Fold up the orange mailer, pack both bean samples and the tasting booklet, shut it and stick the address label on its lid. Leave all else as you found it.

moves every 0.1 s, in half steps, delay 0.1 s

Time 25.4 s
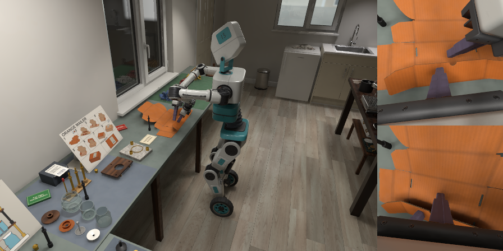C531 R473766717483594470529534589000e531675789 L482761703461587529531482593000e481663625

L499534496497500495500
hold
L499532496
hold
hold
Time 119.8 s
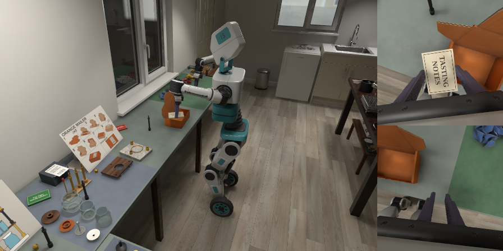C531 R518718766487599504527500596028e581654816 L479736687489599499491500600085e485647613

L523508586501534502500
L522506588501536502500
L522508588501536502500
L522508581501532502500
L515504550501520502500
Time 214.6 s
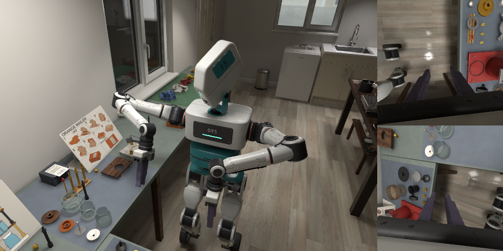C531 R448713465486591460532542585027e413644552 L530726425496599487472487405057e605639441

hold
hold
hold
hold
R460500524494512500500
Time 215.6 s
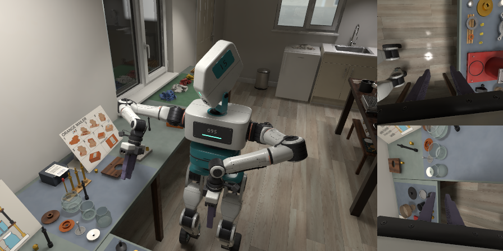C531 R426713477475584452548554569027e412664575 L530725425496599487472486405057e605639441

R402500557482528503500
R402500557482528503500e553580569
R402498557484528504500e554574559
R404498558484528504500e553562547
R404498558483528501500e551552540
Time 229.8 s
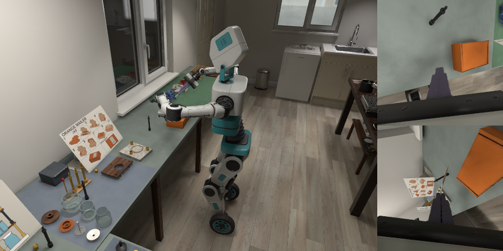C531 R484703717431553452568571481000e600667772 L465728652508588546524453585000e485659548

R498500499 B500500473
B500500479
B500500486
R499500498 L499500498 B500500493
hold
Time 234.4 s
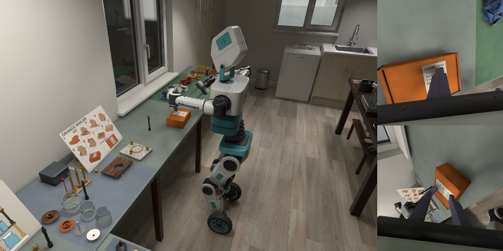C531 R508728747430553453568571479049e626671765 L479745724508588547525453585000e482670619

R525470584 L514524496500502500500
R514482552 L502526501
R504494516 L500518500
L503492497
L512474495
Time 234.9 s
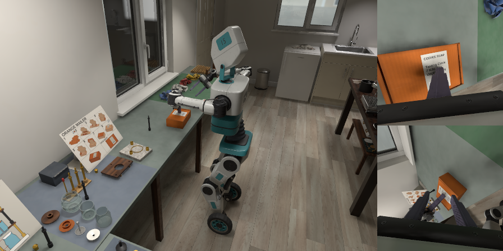C531 R514722764430553453568571479060e627671764 L485749722509588547526452584000e481670617

L534472489e497466497
L553490482
L537512488
L511526497
L502526501
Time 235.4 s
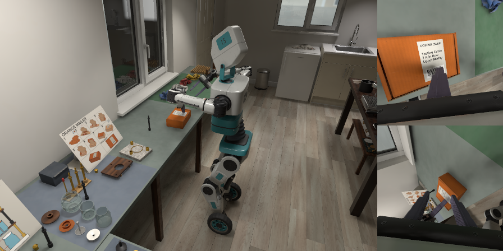C531 R514722764430553453568571479060e627671764 L493746719508588547526453584000e480665616

L500520500
hold
L499504498498500499500
L498472491
L493436479498500499517
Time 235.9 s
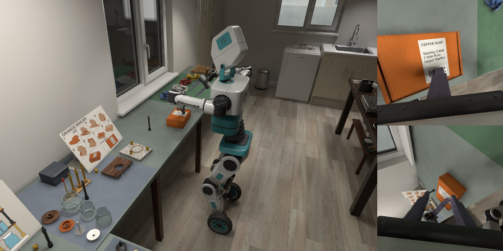C531 R513722764430553453568571479060e627671764 L494749719509588546526453584000e480666616

L484434454
L478456427500500500531
L473470413e476468416
L472474411500500500527
L473474413
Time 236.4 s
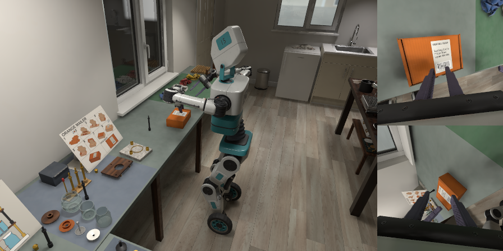C531 R513722764430553453568571479060e627671764 L489736705508588547526453584031e475657601

L473474413498500499514
L471474413
L474476417
L484486447
hold
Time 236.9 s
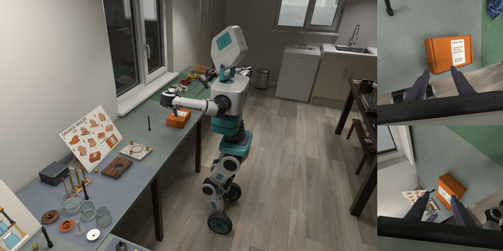C531 R513722764430553453568571479060e627671764 L482728681508588547525453584060e474653576

hold
hold
R500500500
hold
L500500500
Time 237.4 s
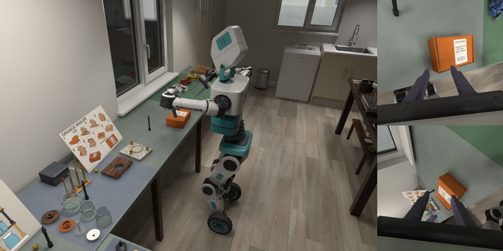C531 R513722764430553453568571479060e627671764 L481728679508588546525453585060e474653574

hold
hold
hold
hold
hold
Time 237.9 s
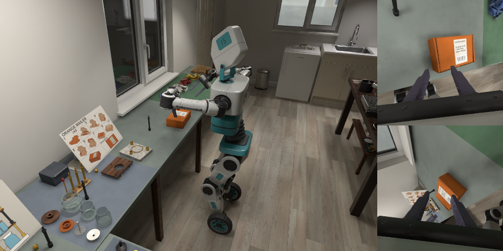C531 R513722764430553453568571479060e627671764 L481728679508588546525453585060e474653574

done
